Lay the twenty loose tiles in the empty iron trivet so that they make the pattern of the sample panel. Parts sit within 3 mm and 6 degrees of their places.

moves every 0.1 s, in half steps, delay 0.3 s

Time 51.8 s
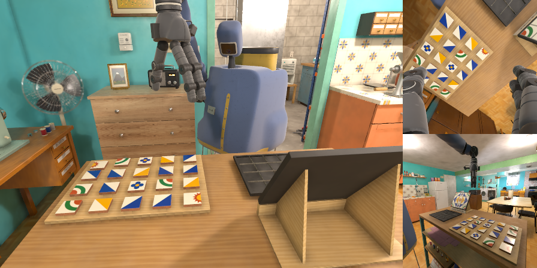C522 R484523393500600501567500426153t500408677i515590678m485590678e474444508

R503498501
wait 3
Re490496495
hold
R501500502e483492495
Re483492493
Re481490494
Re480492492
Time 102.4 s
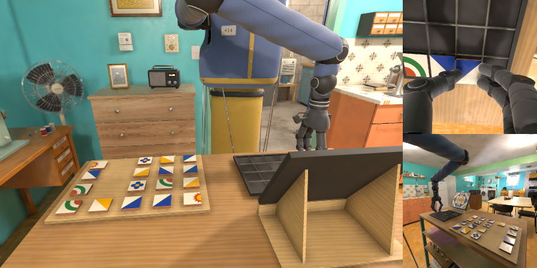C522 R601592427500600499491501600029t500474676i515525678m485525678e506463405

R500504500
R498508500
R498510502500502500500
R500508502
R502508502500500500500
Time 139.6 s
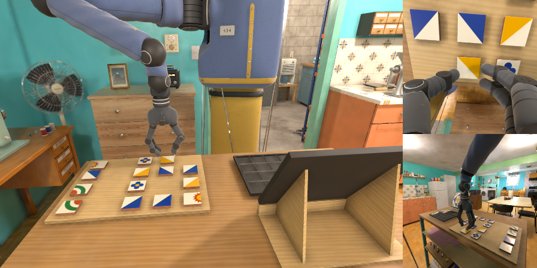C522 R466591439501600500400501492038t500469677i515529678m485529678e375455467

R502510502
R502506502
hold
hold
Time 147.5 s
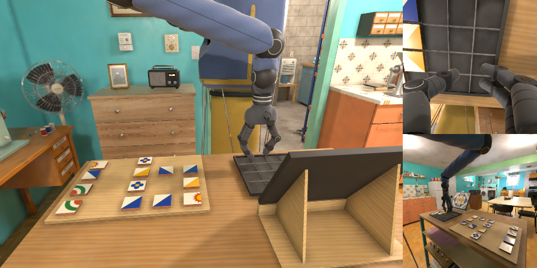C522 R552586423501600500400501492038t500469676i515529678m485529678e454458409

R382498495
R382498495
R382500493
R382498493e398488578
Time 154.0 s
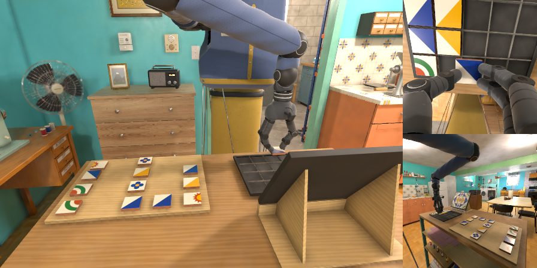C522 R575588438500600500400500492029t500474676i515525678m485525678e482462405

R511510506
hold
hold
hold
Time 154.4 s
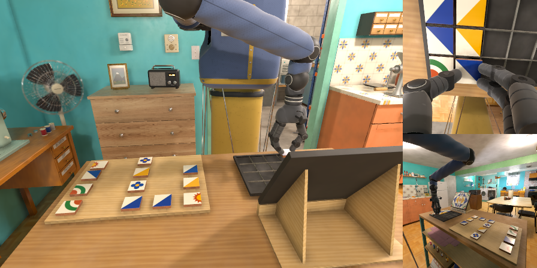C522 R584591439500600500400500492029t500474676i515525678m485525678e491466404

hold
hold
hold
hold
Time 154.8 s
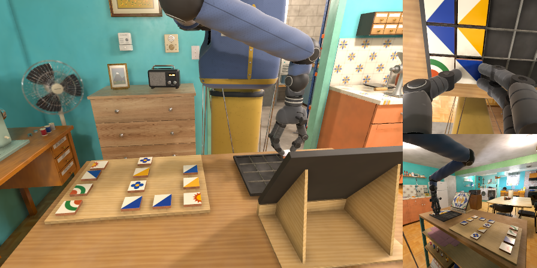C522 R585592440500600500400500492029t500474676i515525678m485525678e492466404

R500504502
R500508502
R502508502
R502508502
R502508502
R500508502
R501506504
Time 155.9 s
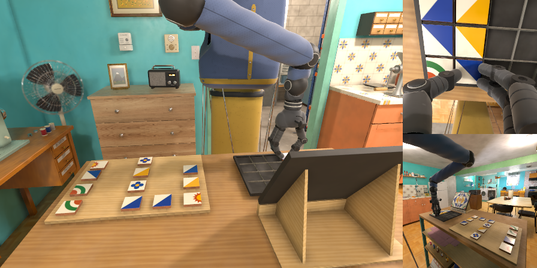C522 R585596440500600500400500492029t500474676i515525678m485525678e492469404

hold
Rt500510497i500493498m500493498
Rt500503499i500499499m500499499
Rt500497500i500503500m500503500
Rm500504500
Rt500496501i500503501
hold
R501492504t500497500i500501500
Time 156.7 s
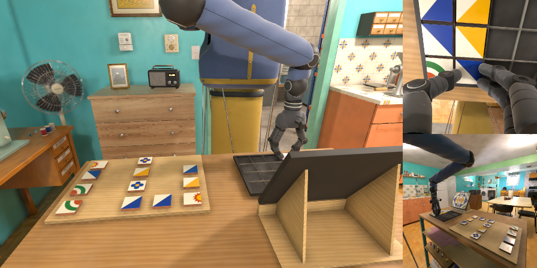C522 R585596440500600500400500492031t500473676i515526678m485526678e492470404

R498484502t500495500i500502499m500501500
R487472497t500497500i500502500
R467464489t500499500
R440466480t500501500
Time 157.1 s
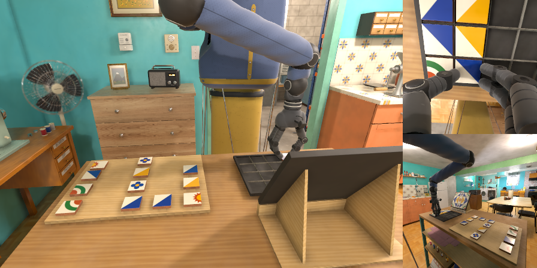C522 R585596440500600500400500492036t500470677i515528678m485528678e491469404

R417472475
R397480468t500501500e380472514
R381488463e368474523
R377494464e359478531
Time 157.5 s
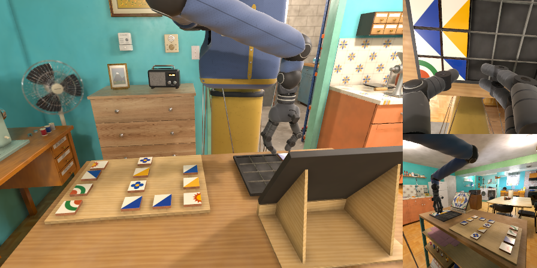C522 R575589436501600500400500492039t500468677i515530678m485529678e482464404

R375496462e365482540
R377498462e365484546
R379498461
R379498461
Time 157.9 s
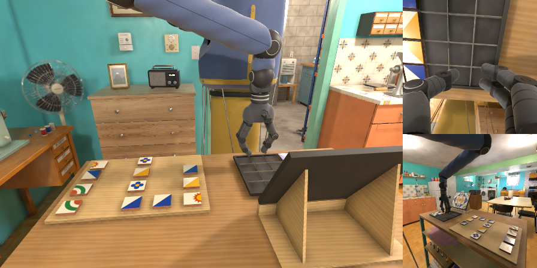C522 R552587429501600500400501492039t500469677i515530678m485529678e454458409

R377500464
R377496462e386486570
R377498462e397486572
R376498460e402490575
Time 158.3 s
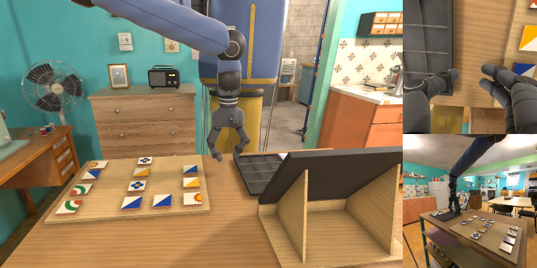C522 R520587419501600500400501491039t500469677i515530678m485529678e426455421

R377496462e412490575
R377498462e422490573
R379498461
R386498464
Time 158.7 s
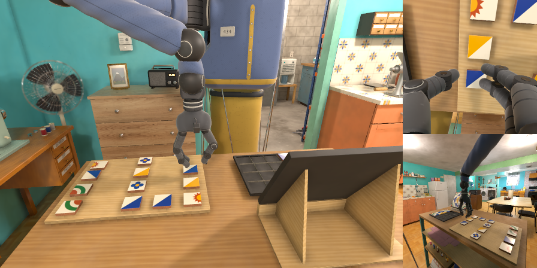C522 R496587411501600500400501491039t500469677i515530678m485529678e402452437

R392502466
R408506471
R425508478e474502532
R447508483
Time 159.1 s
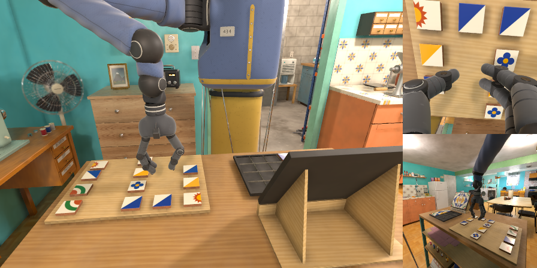C522 R465587402501600501400501492039t500469677i515530678m485529678e386450452

R462508488
R478506495
R491504498
hold
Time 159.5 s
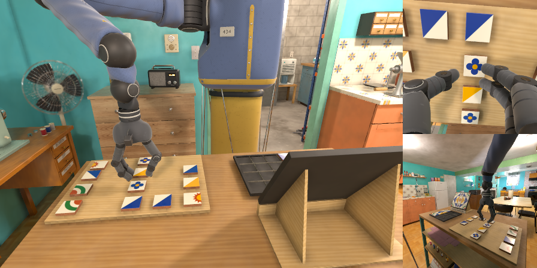C522 R450590397501600501400501492039t500469677i515530678m485529678e380451460

hold
hold
hold
hold
R502496502
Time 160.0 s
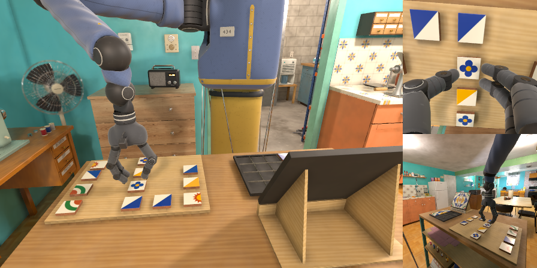C522 R447591396501600500400501492039t500469677i515530678m485529678e379451461

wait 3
R502506502
R502516502
R502520502
R502520502
R502514502
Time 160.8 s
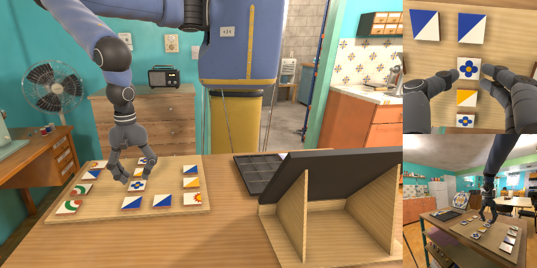C522 R448591396501600500400501492039t500469677i515530678m485529678e379452461

R502508502
hold
hold
Rt500504500i500495500m500496500
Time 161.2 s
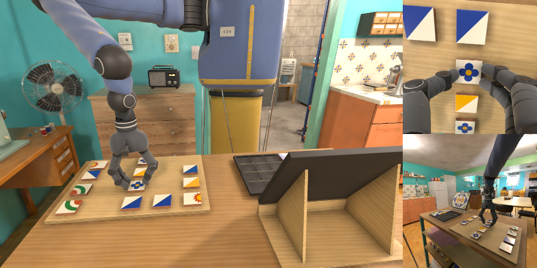C522 R448596396501600500400501492039t500469677i515530678m485529678e380455460

Rt500511500i500489500m500489500
Rt500504499i500497499m500497499
Rt500509497i500492497m500493498
Rt500514494i500489496m500490496
Rt500515495m500489497
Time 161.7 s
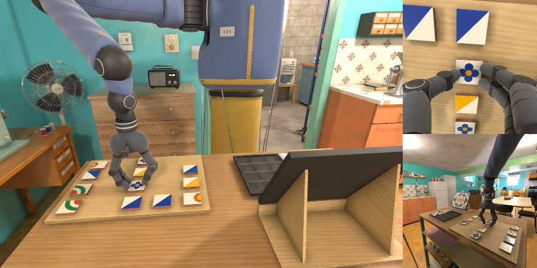C522 R448597396501600500400501492031t500473677i515526679m485525678e380455460

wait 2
R502492502
R505484503
R519468502
R537456502
R564458500e526480470
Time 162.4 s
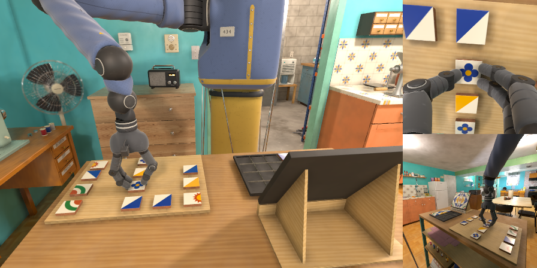C522 R448596396501600500400501492029t500474676i515525678m485525678e380455460

R588468501e541484452
R611478500e556494437
R625486501e568502428
R631492502e577508424
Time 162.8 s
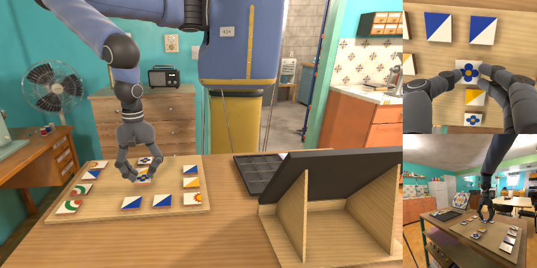C522 R455589396501600500400501492029t500474676i515525678m485525678e382451457

R631496502e578514427
R631496502e581512431
R630498504e588512433
R631496502e596512434
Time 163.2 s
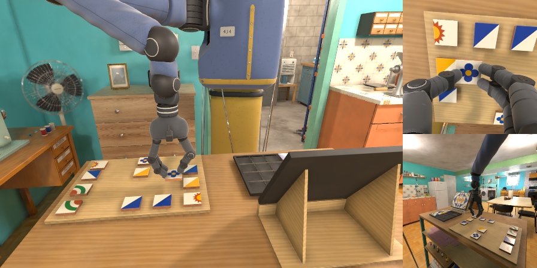C522 R481586396500600500400500492029t500474676i515525678m485525678e397450441

R631498502e595514440
R631496502e599514445
R630498502e599516449
R629494500e609514453
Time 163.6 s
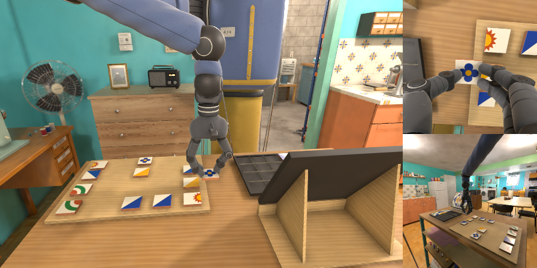C522 R510586396500600500400500492029t500474676i515525678m485525678e418452425

R630500502e612520459
R624504503e607522466
R615502501e598516472
R598510501
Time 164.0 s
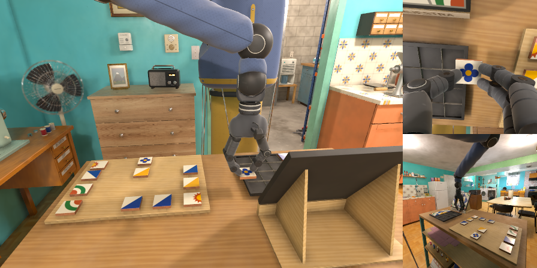C522 R539586395500600500400500492029t500474676i515525678m485525678e443454413

R580516501
R558518504
R541514501
R525512501
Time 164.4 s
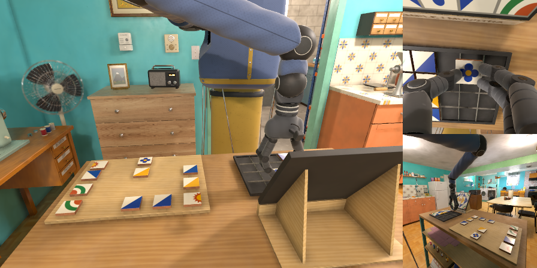C522 R564587396500600501400500492029t500474676i515525678m485525678e466458407

R513510503
R507504503
hold
hold
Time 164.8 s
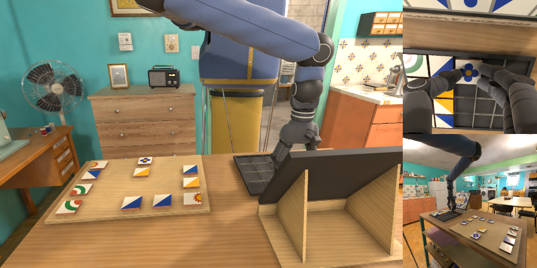C522 R574591396500600500400500492029t500474676i515525678m485525678e475462405

hold
hold
hold
R500498502
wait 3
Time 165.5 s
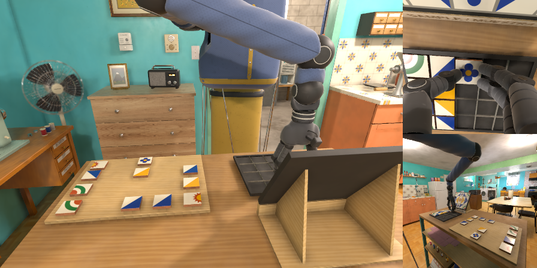C522 R574592396500600500400500492029t500474676i515525678m485525678e476462405

R502504502
R503508503
R503508503
R502508502
R500508500
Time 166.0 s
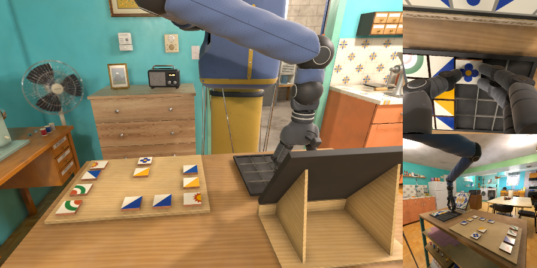C522 R574592396500600500400500492029t500474676i515525678m485525678e475463405

R500506500
R502506502
R502504502
R502502502
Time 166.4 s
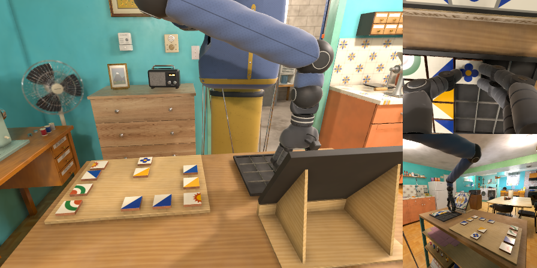C522 R574595396500600500400500492029t500474676i515525678m485525678e476464405

hold
hold
Rt500513496i500490497m500490497
Rt500506498i500495499m500495499
Rt500499500i500501500m500501500
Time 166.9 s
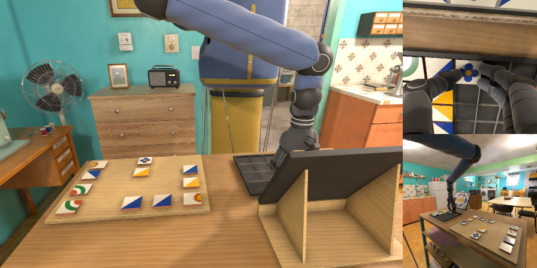C522 R574596396500600500400500492029t500474676i515525678m485525678e476465405

Rt500496500i500503500m500503500
Ri500504500m500504500
hold
R502494502
R502488502
R493478504t500498500i500501500m500501500
R477466507t500499500
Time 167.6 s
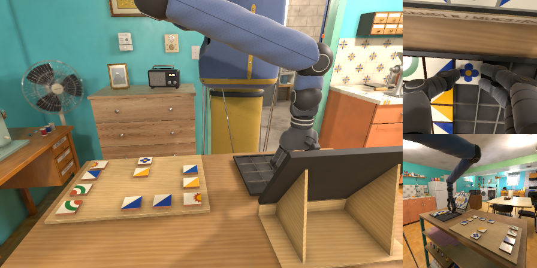C522 R574596396500600500400500492035t500471676i515528678m485528678e476465405

R451462511
R426468516
R402478522
R384484524e386480529
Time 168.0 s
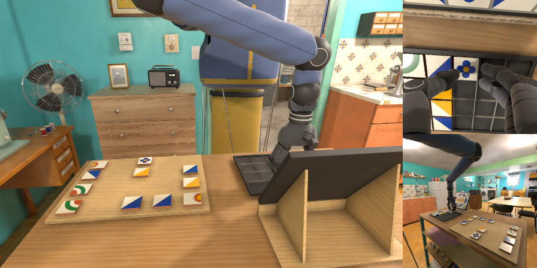C522 R571592396500600500400500492038t500469676i515529678m485529678e473462405

R375490528e379478537
R371496529
R371498527
R371500528
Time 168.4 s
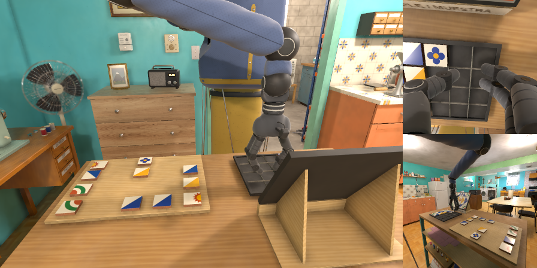C522 R550587400501600499400501492038t500469676i515529678m485529678e452457410

R373498528e382492567
R373498528e389488572
R373498528e387494580
R373496526e388494588
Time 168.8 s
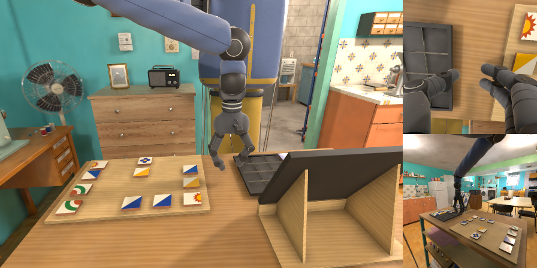C522 R521587406501600500400501492038t500469676i515529678m485529678e424454422

R371500528e397496592
R371496527e401492600
R371498527e405498607
R373498526e410500612
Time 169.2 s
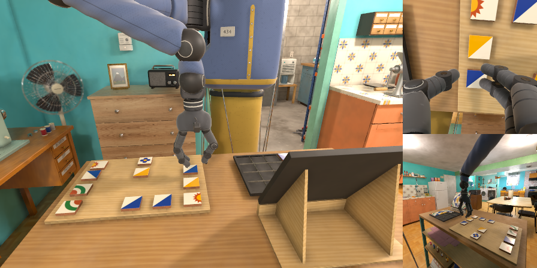C522 R496587411501600500400501492038t500469676i515529678m485529678e399452440

R373498528e419500614
R373496526
R373498526
R371498528e442508617
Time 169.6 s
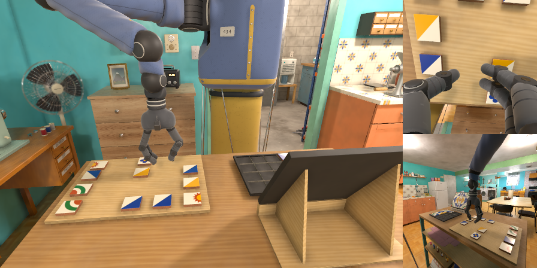C522 R463587418501600500400501492038t500469676i515529678m485529678e378451463

R375498528e450524616
R382500524e457532610
R395504523e470526588
R412506519
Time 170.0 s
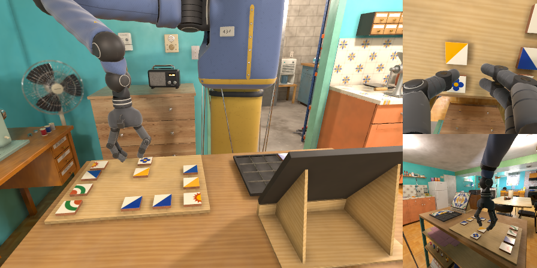C522 R434587424501600500400501491038t500469676i515529678m485529678e363452490

R434510515
R453510510
R471506506
R485504505
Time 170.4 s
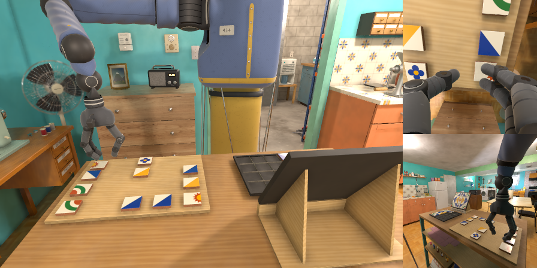C522 R412588428502600500400502492038t500469676i515529678m485529678e355457510

R495502503
hold
hold
hold
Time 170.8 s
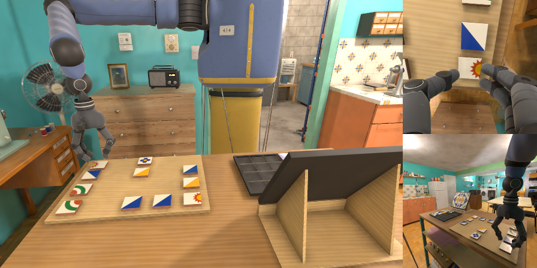C522 R402590430501600500400501492038t500469676i515529678m485529678e354458516

hold
hold
R504496501
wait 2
R502496502
hold
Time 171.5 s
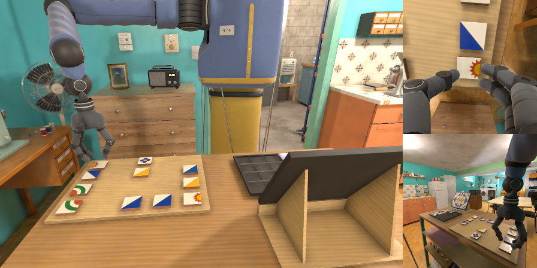C522 R402591430501600500400501492038t500469676i515529678m485529678e354459516

R502498502
R502506502
R502516502
R502520502
R502518502
R502512502
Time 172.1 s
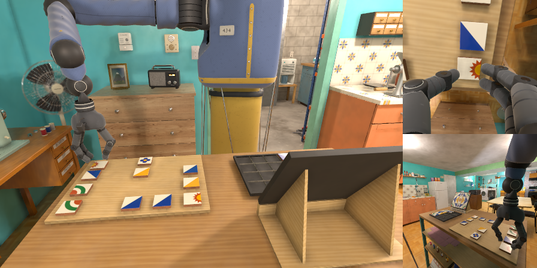C522 R402592430501600500400501492038t500469676i515529678m485529678e354459515

R503508503
R503504503
hold
hold
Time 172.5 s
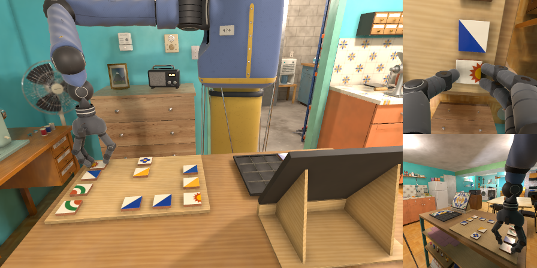C522 R402596430501600500400501492038t500469676i515529678m485529678e354460514

Rt500503500i500496500m500496500
Rt500511500i500489500m500489500
Rt500505499i500496499m500496499
Rt500506498i500494498m500495498
Rm500496498
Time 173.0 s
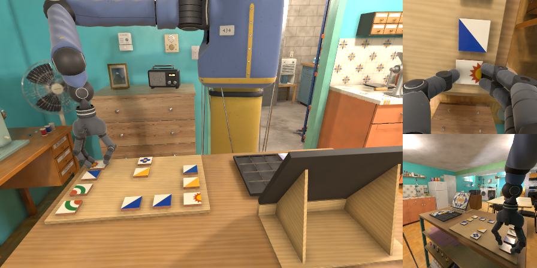C522 R402597430501600500400501492035t500471676i515528678m485528678e354461514

Rt500507498i500495499m500495499
Ri500494499
Rt500508498m500494499
Rt500509497i500493498m500493498
R502498502
R502492502t500511497i500492498m500492498
R504484501
R518468500500504500500t500512496i500491497m500491497
R539458500500510500500
